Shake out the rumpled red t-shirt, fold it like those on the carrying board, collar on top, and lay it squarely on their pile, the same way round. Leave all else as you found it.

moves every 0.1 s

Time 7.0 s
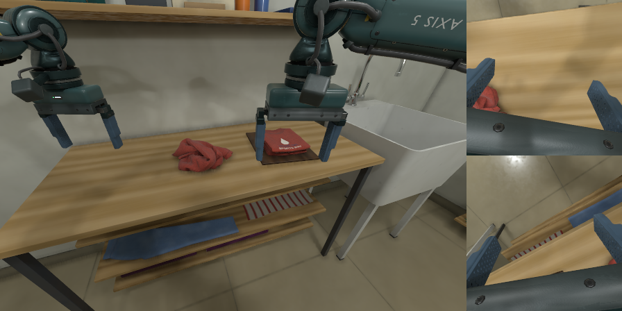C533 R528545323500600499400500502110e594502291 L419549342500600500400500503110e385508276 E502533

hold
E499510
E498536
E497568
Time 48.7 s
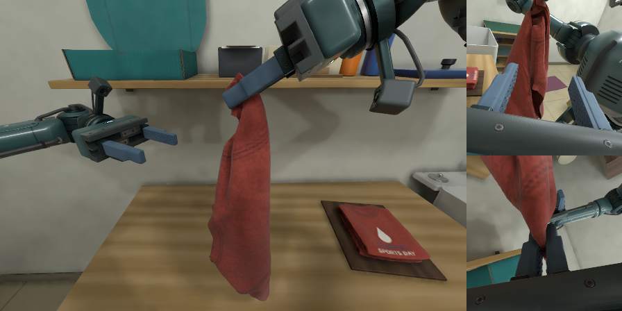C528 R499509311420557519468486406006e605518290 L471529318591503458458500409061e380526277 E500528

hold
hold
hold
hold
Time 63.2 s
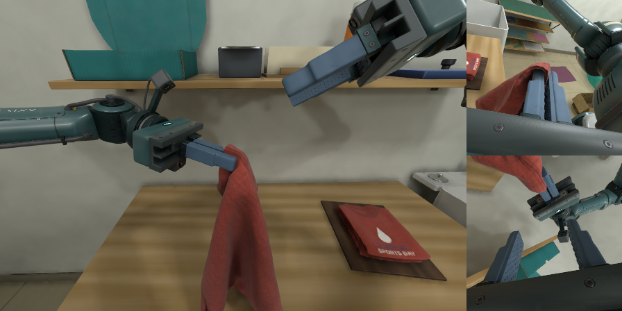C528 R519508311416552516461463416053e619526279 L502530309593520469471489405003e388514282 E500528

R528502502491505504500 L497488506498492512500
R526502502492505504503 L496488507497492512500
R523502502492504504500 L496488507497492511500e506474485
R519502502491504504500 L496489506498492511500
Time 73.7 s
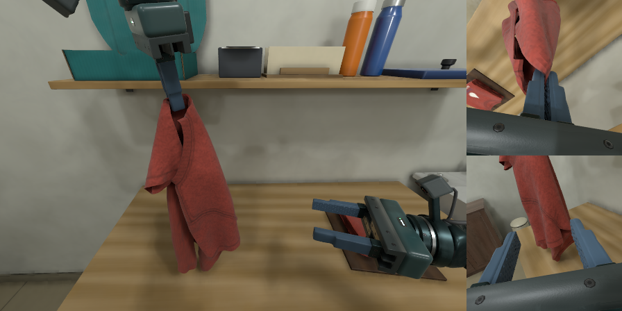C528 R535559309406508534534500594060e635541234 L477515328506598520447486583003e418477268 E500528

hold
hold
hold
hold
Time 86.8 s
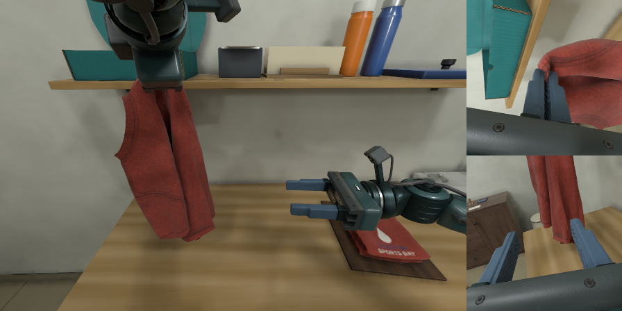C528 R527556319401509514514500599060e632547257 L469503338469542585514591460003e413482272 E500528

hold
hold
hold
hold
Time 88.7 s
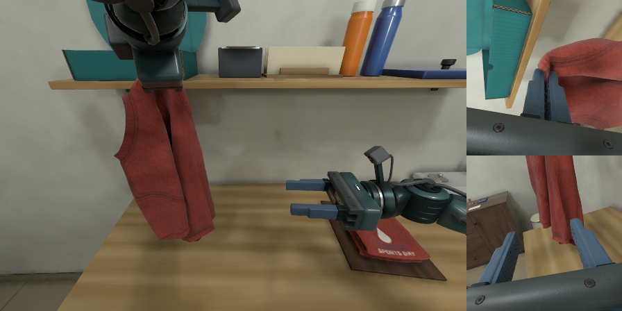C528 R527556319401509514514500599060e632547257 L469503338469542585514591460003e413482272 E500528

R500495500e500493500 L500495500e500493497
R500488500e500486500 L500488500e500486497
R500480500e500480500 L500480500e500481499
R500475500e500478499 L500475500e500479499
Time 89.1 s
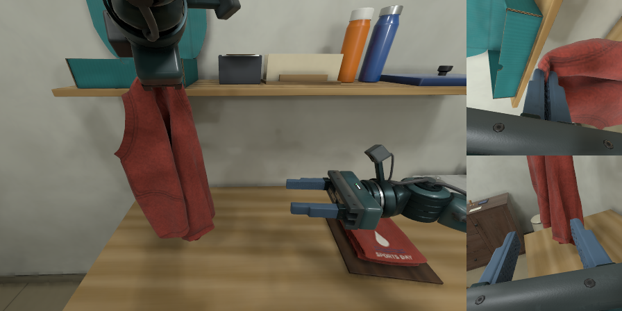C528 R527555320401508514514500599060e632547257 L469502338469542586514591461003e413482271 E500528

R500475500e500478499 L500475500e500478499
R500477500e500479499 L500477500e500478499
R500478500e500479500 L500478500e500479500
R500480500e500479500 L500480500e500480500
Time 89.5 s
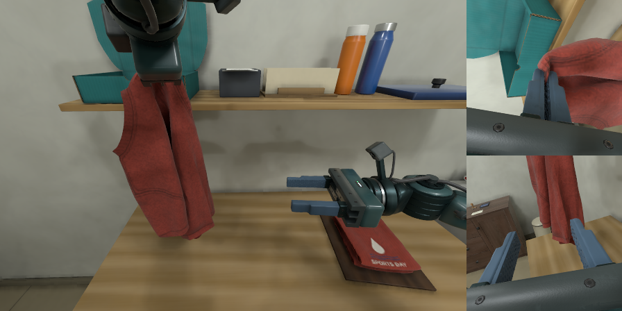C528 R527554320401509514514500599060e632546257 L469501338469542585514591460003e413481271 E500528

R500481500e500480500 L500481500e499480500
R500480500e500480500 L500480500e499479500
R500482500e500479500 L500481500e499479501
R500488500e500482500 L500487500e499482501
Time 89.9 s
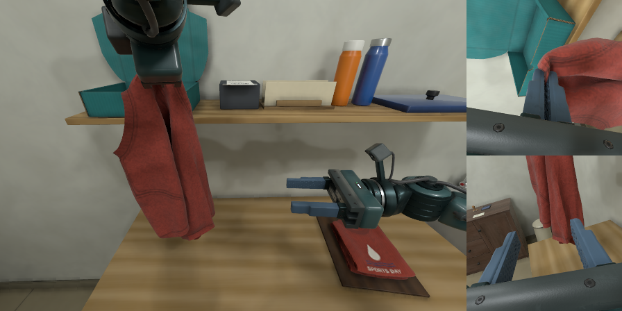C528 R527555320401509514514500599060e632547257 L469502338469542586514591461003e413482271 E500528

hold
hold
hold
hold
hold
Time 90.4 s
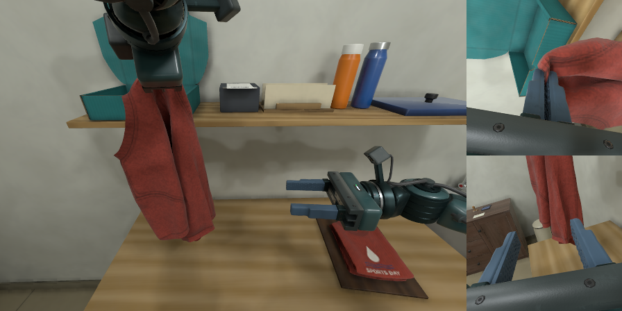C528 R527556320401509514514500599060e632546257 L469503338469542586514591460003e413481271 E500528

hold
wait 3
R500501500 L500502498498495498500
R501502499 L500505497495489496500
R501503499500501500500 L502509496494486495500
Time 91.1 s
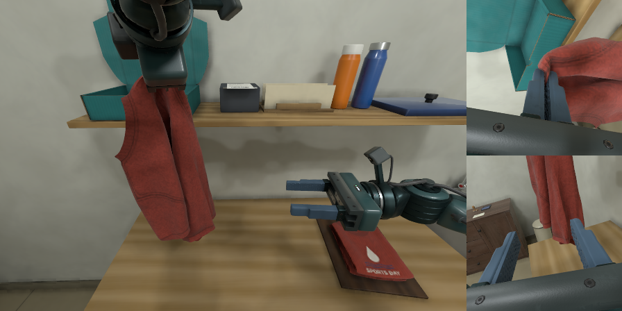C528 R527557319401509514514500599060e632547257 L469504337464546581520589459003e416480272 E500528

R501503499 L504511495494486495500
R501504500 L504514493494486495500
R501504500 L505516492494486495500e521494503
R501505499 L507518492494486495500e523492497
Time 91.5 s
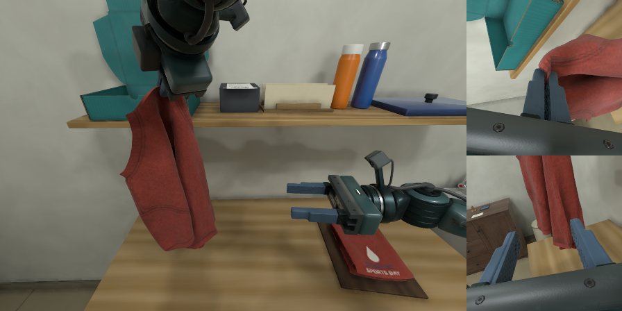C528 R528558319401509515515500599060e632547256 L471511335452556568535583457003e424479275 E500528

R502505499500501500500 L508518491494486495500e524492495
R502505499 L508518490494486494500e523494497
R501505499 L508518491494486494500e520497502
R501506499 L508518491494487495500e517501506
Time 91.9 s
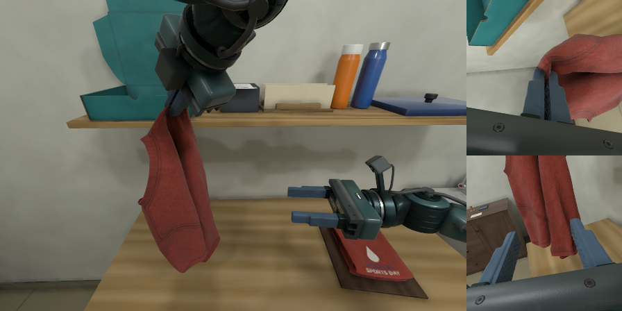C528 R528560319402508516516500599060e632547255 L474518331445565552551576459003e434476274 E500528

R502506499 L508518491494487495500e517501505
R502506499500501500500 L507516491494486495500e517499501
R502506498 L506513492494486495500e515501502
R501507498 L505511493496485495500e512503504
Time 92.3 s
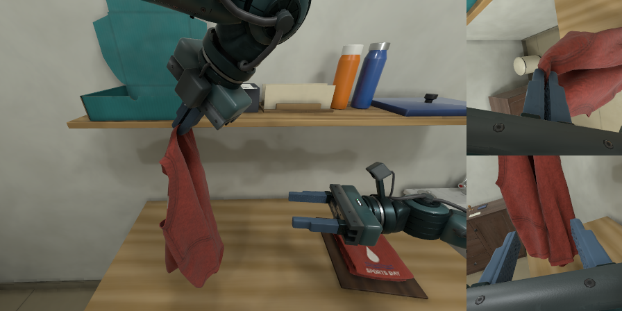C528 R529563318402508517517500599060e632548254 L477525327441573534564568464003e441477276 E500528

R501507498 L504510494499484495500
R501507499500501500500 L504509493500484496500
R502507498 L504508493499484496500
R502507498 L504508493499484496500
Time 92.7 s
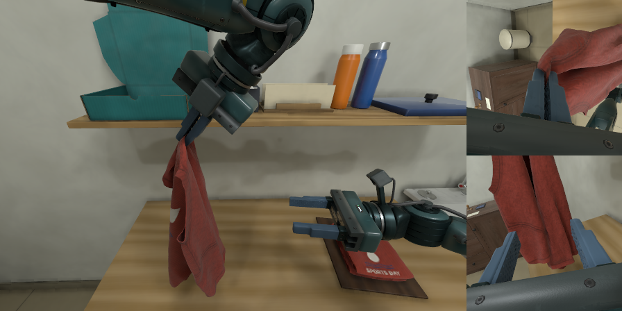C528 R529566318402508518518500598060e633548253 L479529324440577520574564478003e446478278 E500528

R502507498 L503508493500484496500
R502508499 L503508493500483496500
R502508499 L504508493500483496500
R502508499500501500500 L505507494500483496500
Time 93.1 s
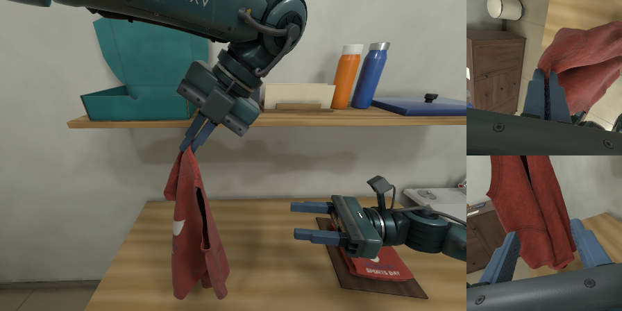C528 R530569317402508517518500598060e633549252 L481533321442581503581558500003e448480280 E500528

R502508498 L504506495499484496500
R502507498 L504506495499484495500
R501508498 L504506495500484495500
R502508499 L504505496500483496500
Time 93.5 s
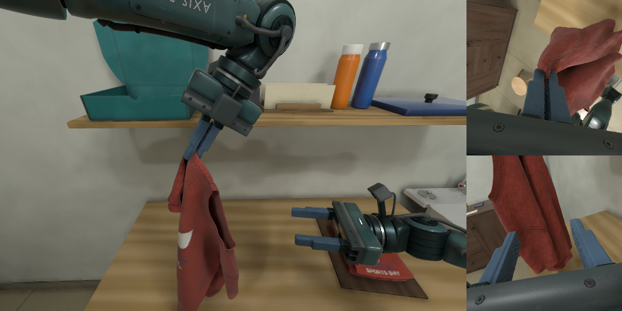C528 R531573316402508518518500598060e633549251 L482536319448585489583553520003e448482282 E500528

R502508499500501500500 L504504497500483497500
R502508498 L504503498500484497500
R502507498 L504503498501484498500
R502507498 L504503498501483499500
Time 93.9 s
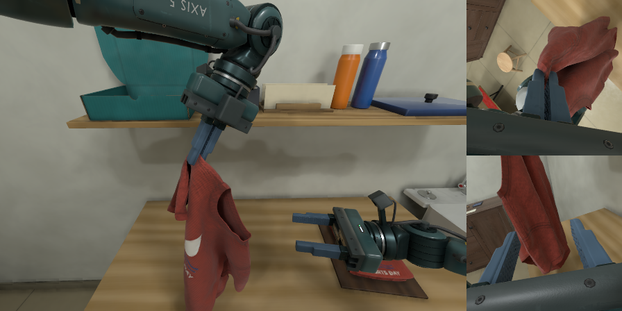C528 R532576315402508519519500598060e633550251 L484537318456587478577549540003e448483284 E500528

R502508499 L504502499501483499500
R502508499500501500500 L504502499500484499500
R501507498 L504502499500484499500
R501507498 L503502498501483499500
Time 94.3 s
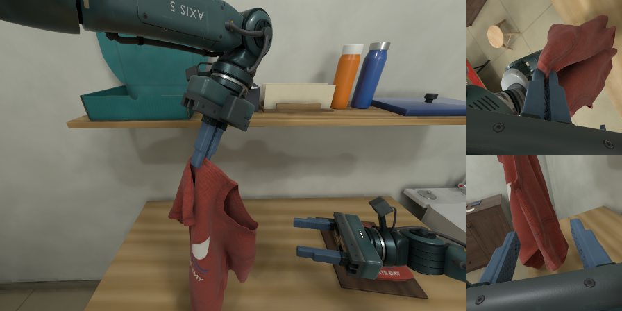C528 R533579315402508520520500598060e633550250 L486538317464588468566548558003e448484285 E500528

R501507498 L503502498501483499500
R501506499 L503501499501483499500
R502506499500501499500 L504501500501483499500
R502506499 L503501499501484499500
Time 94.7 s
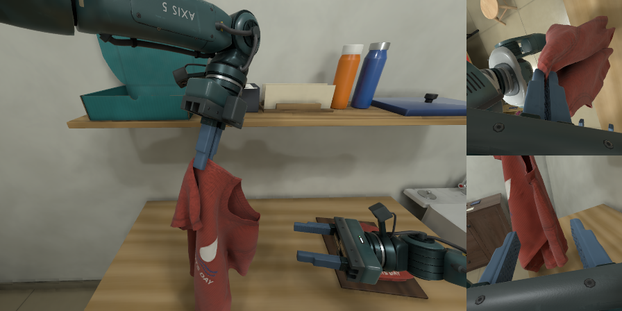C528 R533582314403509521521500598060e633551250 L487539317474589462549546574003e447484285 E500528

R502506498 L503502499501484499500
R501506498 L502502499500484500500
R501506499 L502501499500484500500
R501506499500501500500 L502501499500484500500e490501502
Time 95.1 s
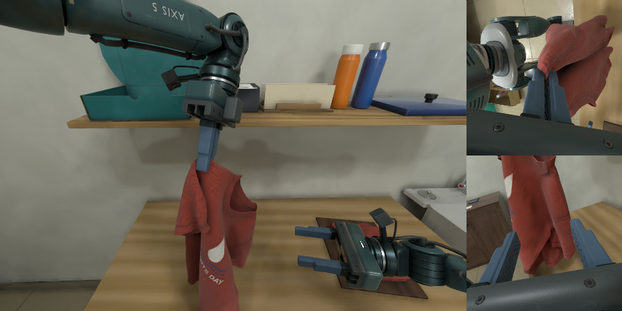C528 R534584314403509521521500598060e633551250 L488540316483589458533546583003e445483285 E500528

R501505499 L502501499500484500500e487503504
R501504499 L501502500500484500500
R501505500 L502502500500483500500e487503502
R501505499 L502501500500483500500
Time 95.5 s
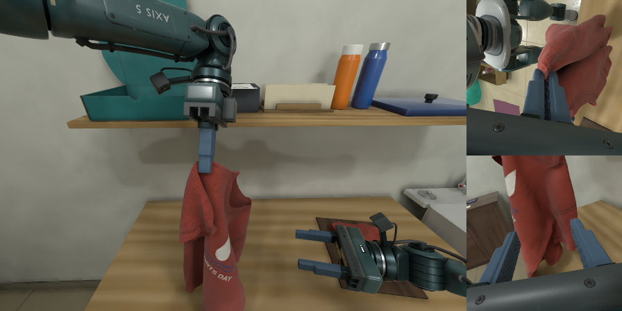C528 R534587313403509522522500598060e633552249 L489540316495589455509545589003e439485286 E500528

R501504499500501500500 L502501500500484499500e487502500
R501503499 L502500500500484500500
R501502499 L502500500500485500500
L501500500500491500500
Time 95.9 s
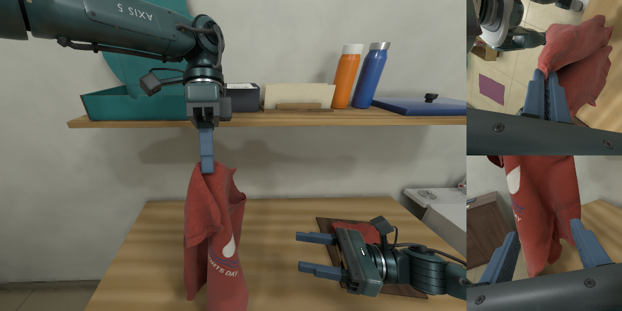C528 R535588313403509523523500597060e633552249 L490540316506589455488545588003e435484285 E500528

hold
hold
L500500500500500500500
hold
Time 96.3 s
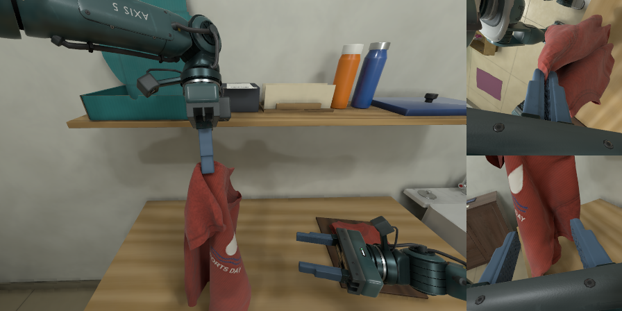C528 R535588313403509523523500597060e633552249 L490541316507589455485545588003e435484285 E500528

hold
hold
hold
hold
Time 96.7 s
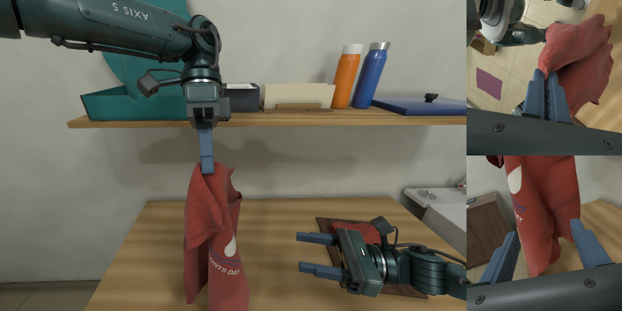C528 R535588313403509523523500597060e633552249 L490541316507589455485545588003e435484285 E500528

hold
hold
hold
hold
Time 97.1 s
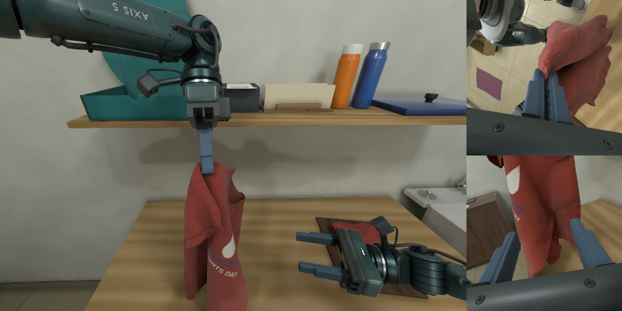C528 R535588313403509523523500597060e633552249 L490541316507589455485545588003e435484285 E500528

hold
hold
hold
hold
